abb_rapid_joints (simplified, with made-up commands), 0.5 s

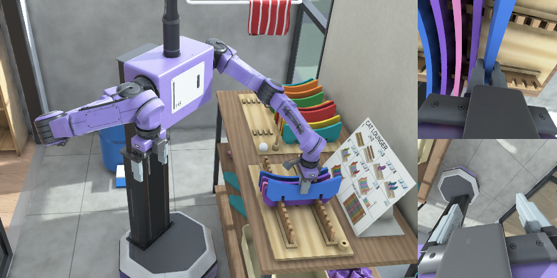R joints 79 101 129 122 -13 -147 85, 329 -428 419, 0 0 -100, 0 -100 0, 94. L joints 70 9 108 50 -81 -107 115, 625 79 140, 0 1 -100, 68 -74 -1, 15. Torso joints 831. Base. Camera 1026 -1141 1244, -46 67 -59, 81 59 4
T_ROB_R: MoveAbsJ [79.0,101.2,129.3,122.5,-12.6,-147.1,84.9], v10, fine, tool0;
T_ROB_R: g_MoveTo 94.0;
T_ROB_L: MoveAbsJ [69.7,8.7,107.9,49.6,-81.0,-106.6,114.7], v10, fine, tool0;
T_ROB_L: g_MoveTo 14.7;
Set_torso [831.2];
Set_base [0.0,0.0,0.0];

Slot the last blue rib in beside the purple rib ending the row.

T_ROB_R: MoveAbsJ [78.8,101.0,129.3,122.3,-12.6,-147.2,85.1], v10, fine, tool0;
T_ROB_L: MoveAbsJ [68.1,7.3,105.9,45.6,-83.3,-101.1,110.6], v60, fine, tool0;
T_ROB_L: g_MoveTo 7.0;
